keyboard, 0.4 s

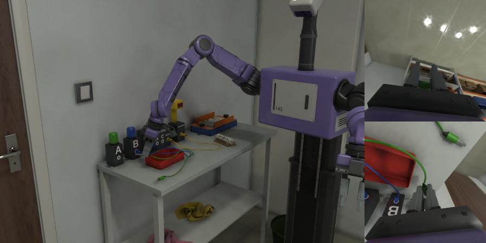R -163 543 1399, -32 95 5, -15 0 -99, 13. L 429 456 794, -17 95 -27, 85 0 -52, 28. Camera 1479, 0 28 96, 100 1 0

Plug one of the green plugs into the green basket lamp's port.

R> a12 f5 w20 e16 x13
